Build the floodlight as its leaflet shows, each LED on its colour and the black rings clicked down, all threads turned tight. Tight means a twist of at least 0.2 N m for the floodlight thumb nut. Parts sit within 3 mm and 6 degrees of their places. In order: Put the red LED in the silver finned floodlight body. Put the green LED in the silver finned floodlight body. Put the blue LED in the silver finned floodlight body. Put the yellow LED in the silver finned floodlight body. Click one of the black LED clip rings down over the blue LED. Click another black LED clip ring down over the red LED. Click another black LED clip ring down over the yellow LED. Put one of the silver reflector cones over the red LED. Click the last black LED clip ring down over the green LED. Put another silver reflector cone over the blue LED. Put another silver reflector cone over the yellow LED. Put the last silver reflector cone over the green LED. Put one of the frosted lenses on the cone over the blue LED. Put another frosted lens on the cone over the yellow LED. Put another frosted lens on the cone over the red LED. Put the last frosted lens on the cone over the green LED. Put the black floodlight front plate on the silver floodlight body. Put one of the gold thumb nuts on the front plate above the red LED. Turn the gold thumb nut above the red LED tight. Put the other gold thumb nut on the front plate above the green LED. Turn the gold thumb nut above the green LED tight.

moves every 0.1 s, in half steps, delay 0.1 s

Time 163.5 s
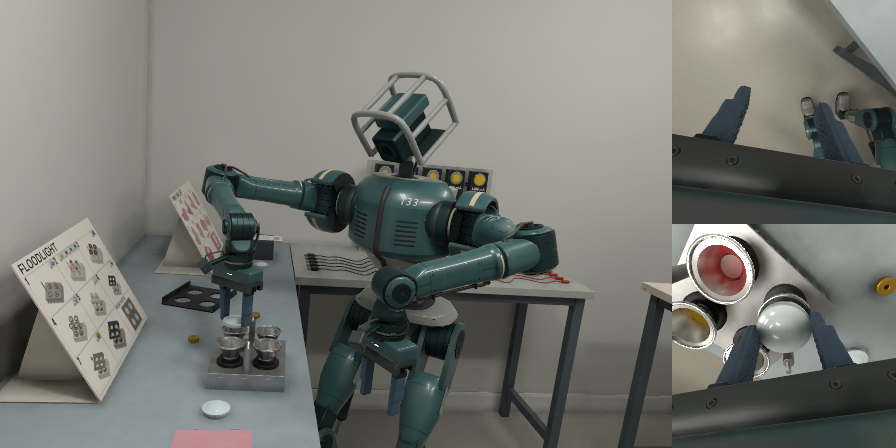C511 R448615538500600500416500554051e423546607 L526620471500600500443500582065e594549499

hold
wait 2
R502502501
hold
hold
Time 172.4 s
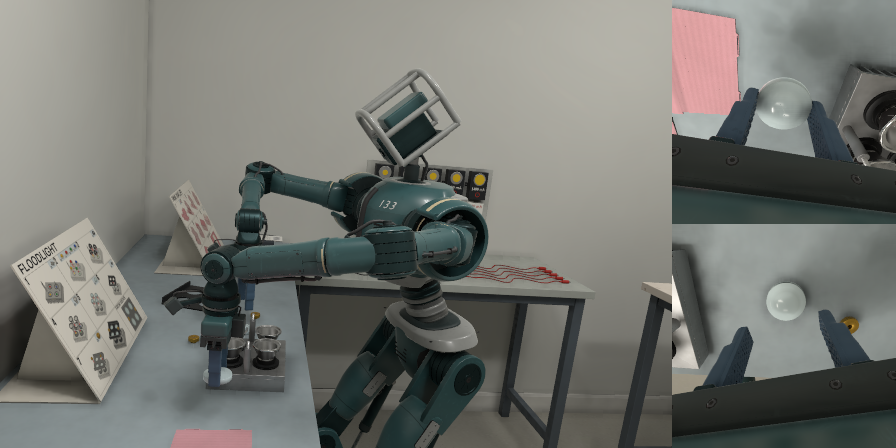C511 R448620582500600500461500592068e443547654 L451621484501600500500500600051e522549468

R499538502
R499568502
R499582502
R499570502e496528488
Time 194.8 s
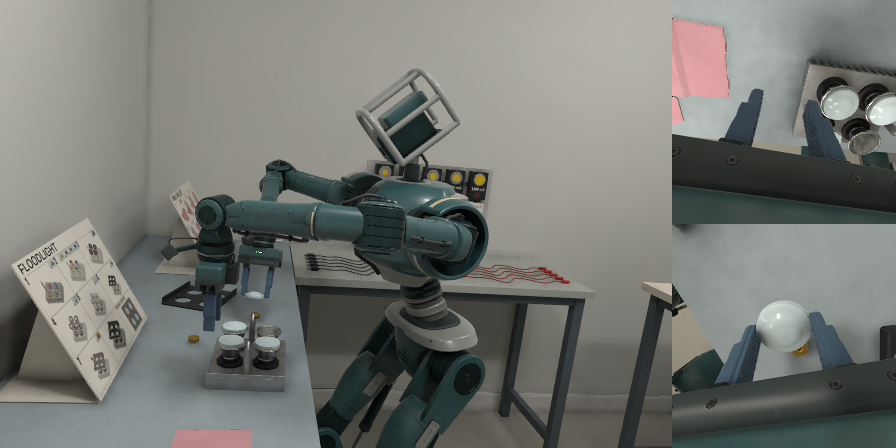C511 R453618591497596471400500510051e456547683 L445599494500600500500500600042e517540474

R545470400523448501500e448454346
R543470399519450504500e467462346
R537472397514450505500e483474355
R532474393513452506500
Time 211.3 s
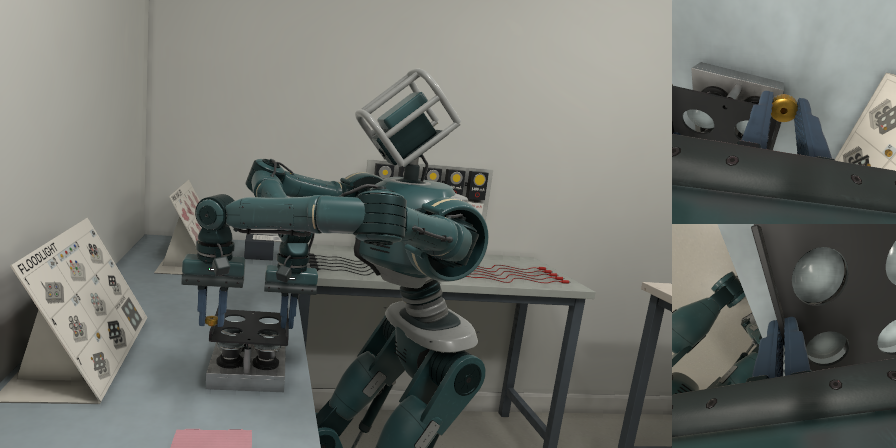C511 R477612531498600498400498492004e454539600 L445599494500600500401500490023e517536475

R499500502
hold
hold
R501500498
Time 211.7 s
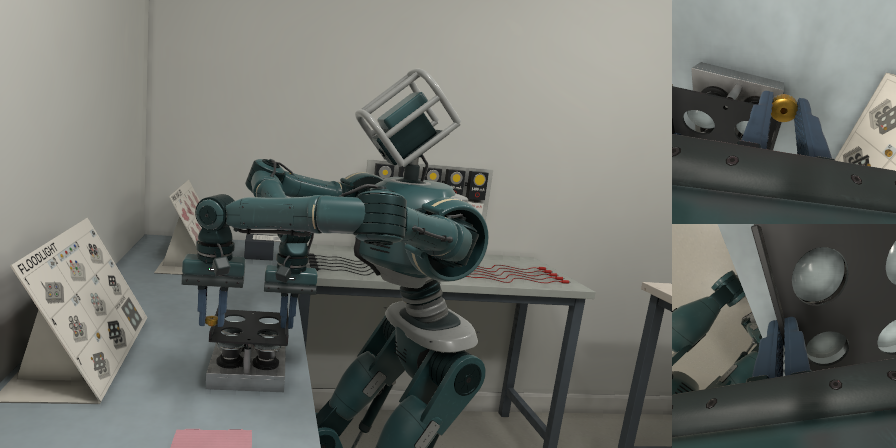C511 R477612531499600498400499492004e454540600 L445599494500600500401500490023e517536475

R504500498
R504500498
hold
hold
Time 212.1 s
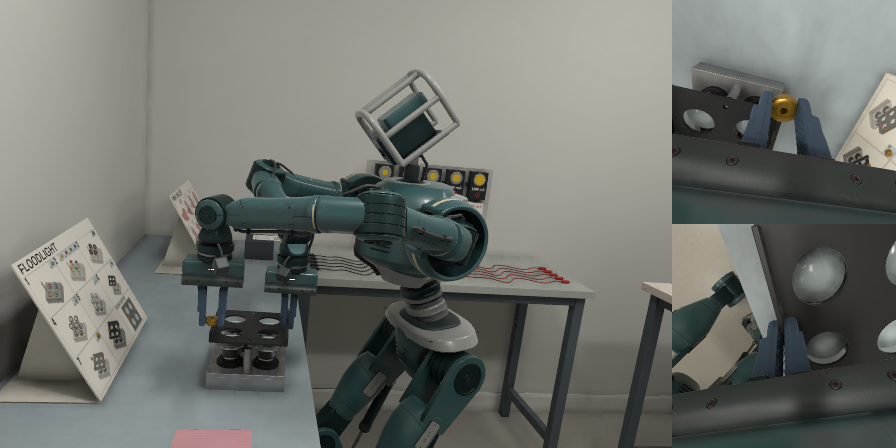C511 R478612531498600498400498492004e454540600 L445599494500600500401500490023e517536475

R503504499
R503510499
R503514499
R503512499
R503508499500498500500
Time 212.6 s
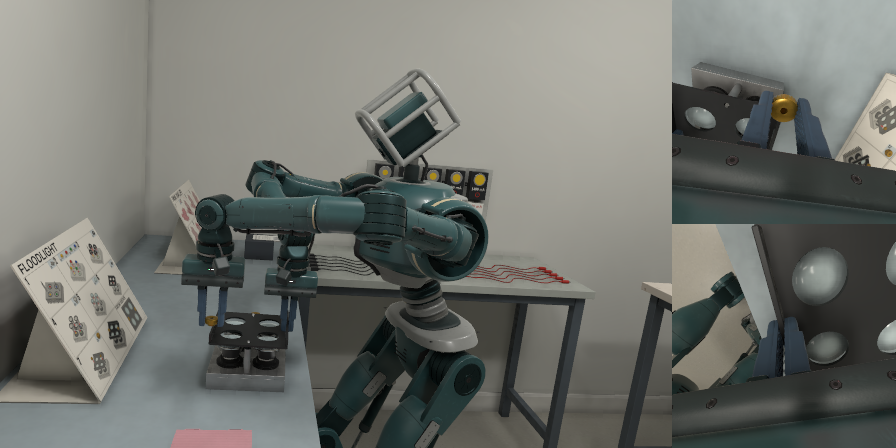C511 R478614531498600498400498492004e454540600 L445599494500600500401500490023e517536475

hold
hold
hold
R502500501501498498510
hold
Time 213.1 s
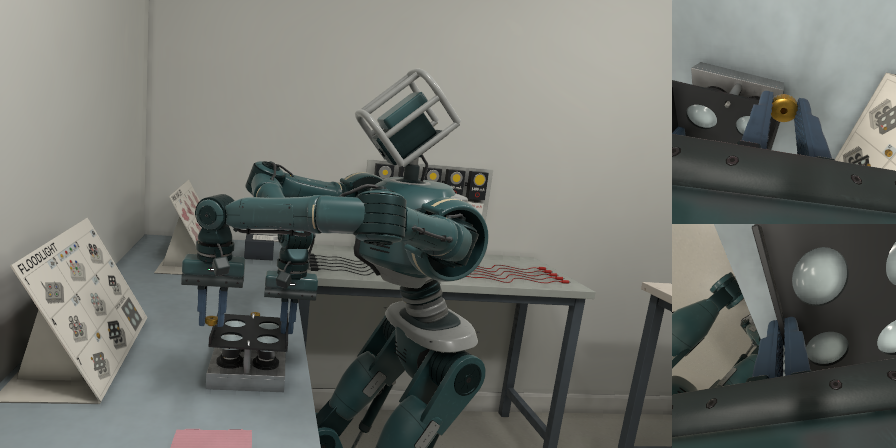C511 R478615531498600498400498492004e454541599 L445599494500600500401500490023e517536475

hold
hold
hold
hold
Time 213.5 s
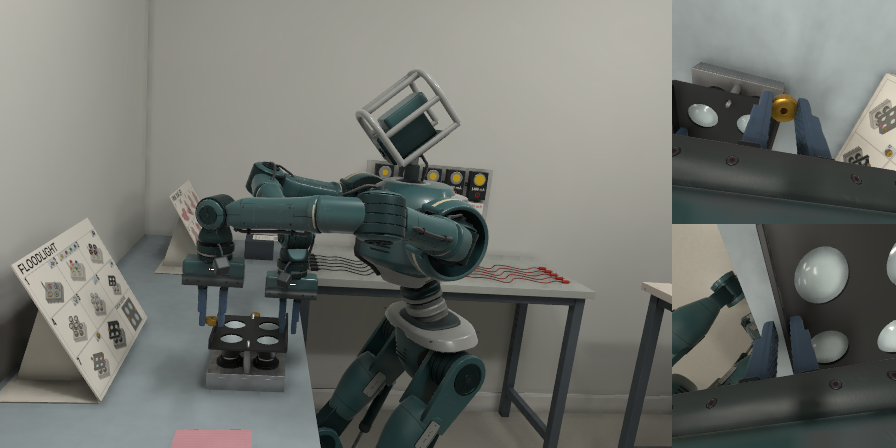C511 R478615531498600499400498491014e454541599 L445599494500600500401500490023e517536475

R500486500
R499470504500500500528 L502500501
R492454529 L509502508500502500500
R485450557 L518504517500506500500
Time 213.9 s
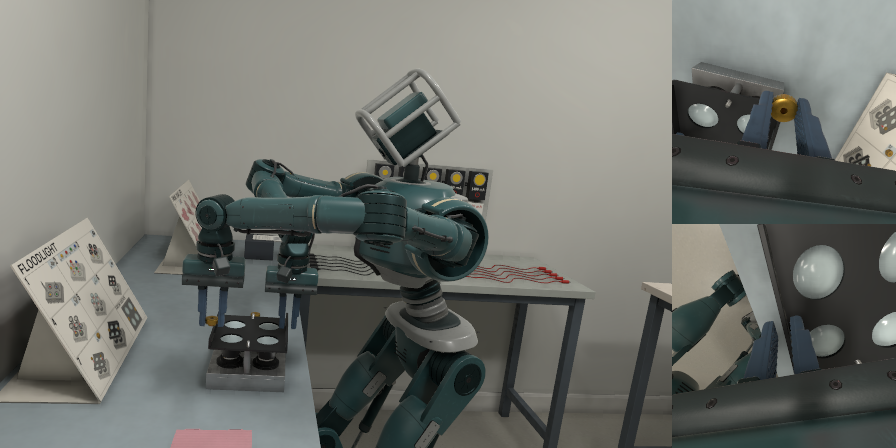C511 R478611531499600499400498491019e454540600 L445599494500600500401500490023e517536475

R478458585 L533506533498512499500
R474474601 L548508547498518499500
R469496609503500499500 L556512556500522500500
R466512610 L558512554501520498500
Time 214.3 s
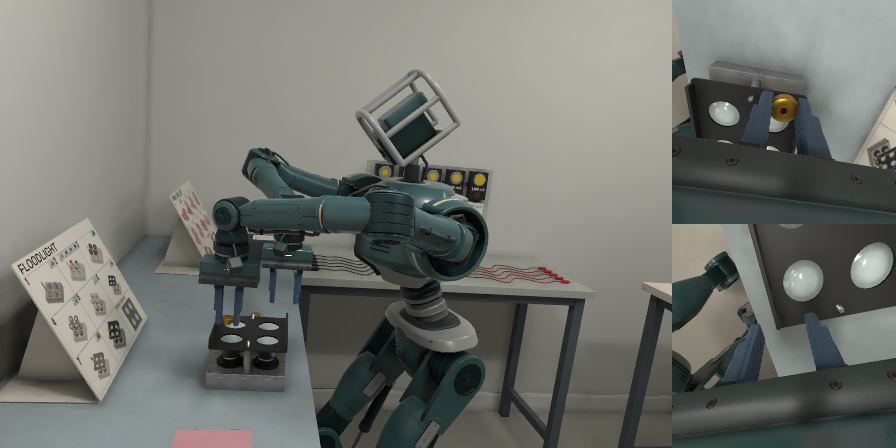C511 R473603550498600498400498491042e448534616 L453601502500600499400500500023e520535473

R464524609e484504605 L542510541501516498500
R462528608e490508610 L526504525501510498500
R459532605e497516614 L513502513
R460536604e505524610 L504500505500502500500
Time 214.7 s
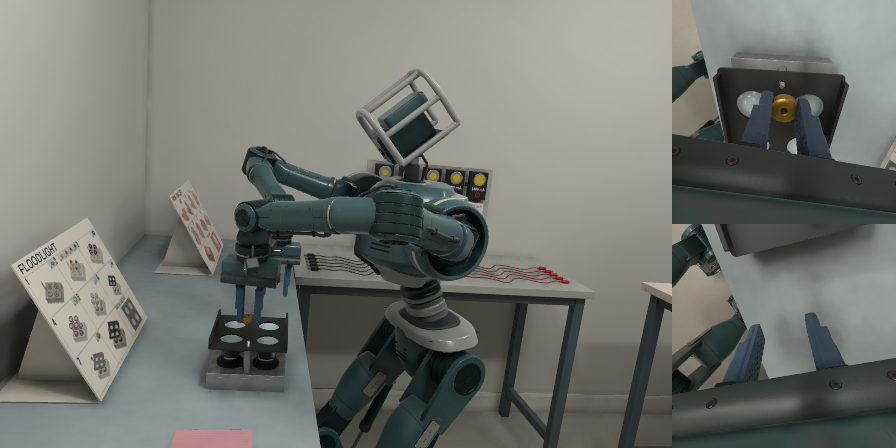C511 R466608572499600499400499491042e444534639 L460602509500600500401500510023e523534471

R459536603e513526611 L500500500
R459536603501500498500e523528608
R460534597e530528605
R463532586e533526590
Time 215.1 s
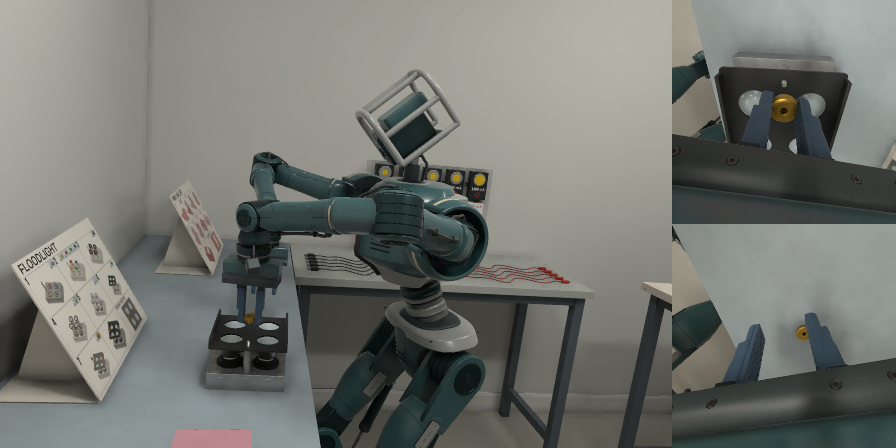C511 R457616594500600499400500491042e447540663 L461603510500600500401500511023e523534471

R472524566
R483514542 L500500500
R492506519
R497502505
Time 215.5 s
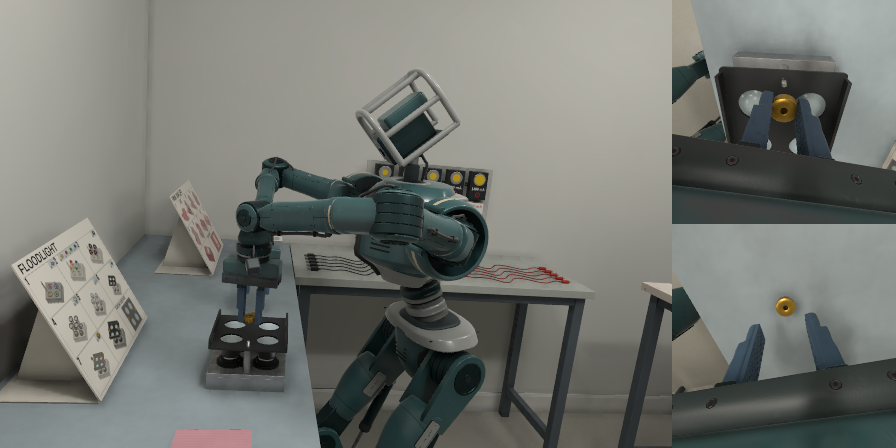C511 R452620606500600499400500491042e453545678 L461602510500600500401500511023e523534471

hold
hold
L499516497
L499534497
L499546497
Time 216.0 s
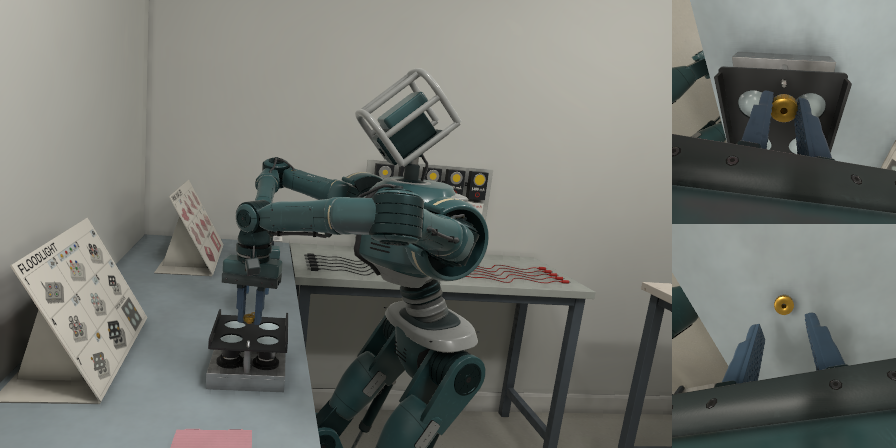C511 R452620606500600500400500491042e453545678 L461603509500600500401500511023e523535471

L500542500
L500524500
L500508500
hold
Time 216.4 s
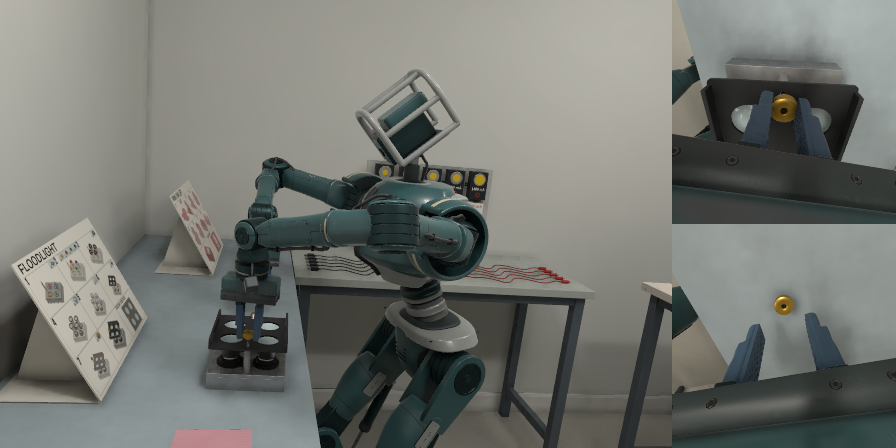C511 R452620606500600500400500491042e453545678 L461611509500600500401500511023e522538470

hold
L501506498e499496502
L501512498
L500516500
L500516500
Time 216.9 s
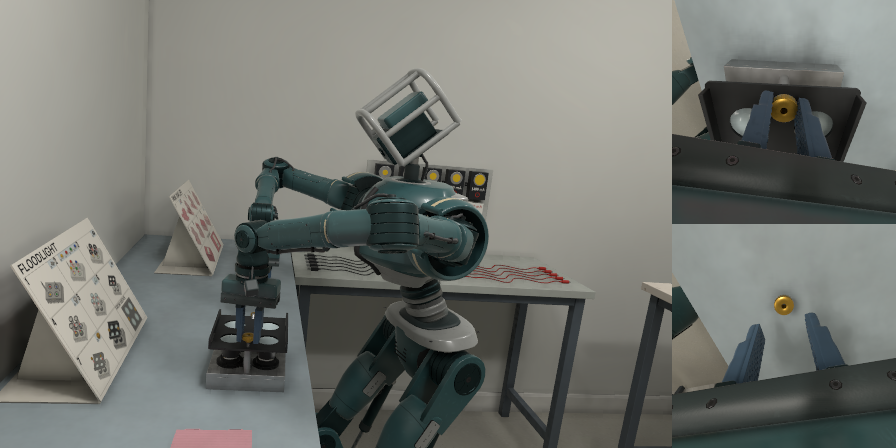C511 R452620606500600500400500491042e453545678 L461613509500600500401500511023e522538470

L500512500
hold
hold
L501504498500544500500
L501504498499592502500
